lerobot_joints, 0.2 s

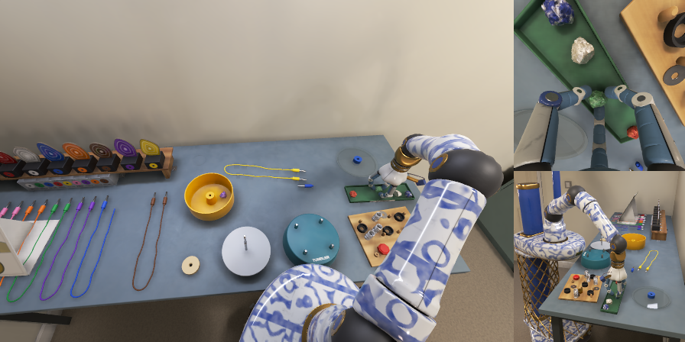R joints 20 58 11 71 -12 52 -146, 621 -141 19, 0 0 -100, -75 66 0, 25, tips 0 -22 146, 15 9 146, -19 11 146. Torso joints 585. Base. Head 19 52. Camera 11 175 753, 58 20 -79, 32 -95 0
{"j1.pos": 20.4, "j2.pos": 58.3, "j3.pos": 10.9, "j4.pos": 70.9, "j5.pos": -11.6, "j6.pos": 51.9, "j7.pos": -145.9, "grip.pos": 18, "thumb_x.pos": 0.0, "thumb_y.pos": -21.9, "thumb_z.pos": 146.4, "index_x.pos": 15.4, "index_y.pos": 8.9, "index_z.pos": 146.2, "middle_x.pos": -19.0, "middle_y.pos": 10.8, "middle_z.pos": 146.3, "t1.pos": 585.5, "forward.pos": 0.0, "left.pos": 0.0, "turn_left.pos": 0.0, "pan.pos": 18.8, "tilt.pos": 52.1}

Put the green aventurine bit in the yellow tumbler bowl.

{"j1.pos": 20.4, "j2.pos": 58.4, "j3.pos": 10.9, "j4.pos": 70.9, "j5.pos": -11.6, "j6.pos": 51.9, "j7.pos": -145.9, "grip.pos": 6, "thumb_x.pos": 0.0, "thumb_y.pos": -17.0, "thumb_z.pos": 144.4, "index_x.pos": 11.2, "index_y.pos": 6.5, "index_z.pos": 144.0, "middle_x.pos": -13.0, "middle_y.pos": 7.4, "middle_z.pos": 143.6, "t1.pos": 585.5, "forward.pos": 0.0, "left.pos": -0.2, "turn_left.pos": 0.0, "pan.pos": 18.8, "tilt.pos": 52.1}
